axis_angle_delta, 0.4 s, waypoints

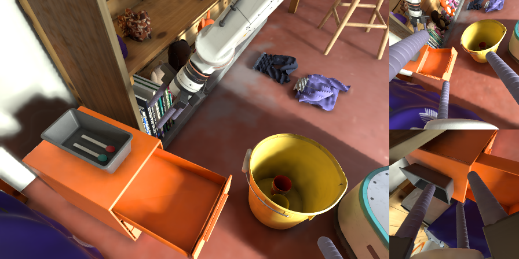R 736 -493 421, 61 -3 -79, -78 -18 -60, 70. L 569 -21 558, -16 -88 -44, -93 29 -23, 116. Camera 744 -20 940, -13 -60 -79, -97 24 -3

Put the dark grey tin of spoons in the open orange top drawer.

right position: 8.4 -1.9 0.5; rotation: 0.24 -0.39 -0.89 17.0; gripper: 6.2
left position: 0.0 0.0 0.0; rotation: -0.86 -0.46 -0.23 0.1
